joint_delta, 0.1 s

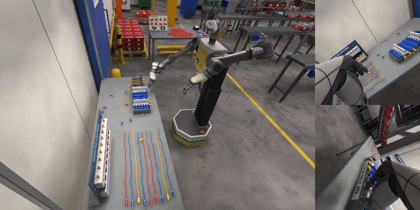R joints 38 29 -48 105 49 -50 -36, 646 11 81, 48 15 -87, -2 99 16, 9, tips 16 32 134, 17 69 135, 7 47 80, -11 43 71. L joints 49 140 -54 132 114 -36 15, 405 540 403, 0 0 -100, -100 0 0, 104, tips 9 10 133, 25 -112 135, 6 -113 135, -11 -113 131. Torso joints 818. Base. Camera 834 1368 1066, -16 -72 -68, -99 16 5

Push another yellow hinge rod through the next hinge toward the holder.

R473571530516599548433499t501500500i499499499m500500500r500499500 L500500500500499500500500 B500500500
